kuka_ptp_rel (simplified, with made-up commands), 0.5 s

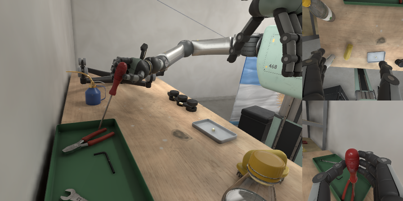R joints 79 48 -94 89 12 2 155, 778 -101 219, 73 68 0, 65 -70 30, 26, tips 0 -22 144, 23 19 146, 0 21 146, -23 17 146. L joints 147 20 -134 87 -77 53 -128, 548 197 310, 0 0 -100, 0 -100 0, 126, tips 0 76 145, 23 -74 147, 0 -74 147, -23 -74 147. Torso joints 757. Camera 893 467 344, -35 -87 -35, -93 35 7

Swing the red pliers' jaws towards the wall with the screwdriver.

R: PTP_REL {A1 -0.43, A2 -0.40, A3 -0.04, A4 5.59, A5 0.38, A6 -5.83, A7 -1.51}
R: GRIP(11.0)
R: SET_thumb({thumb_x 0.0, thumb_y -0.8, thumb_z 1.0})
R: SET_middle({middle_x 0.0, middle_y -0.4, middle_z -0.9})
L: PTP_REL {A1 -0.02, A2 -0.08, A3 -0.05, A4 -0.12, A5 -0.02, A6 0.07, A7 -0.08}
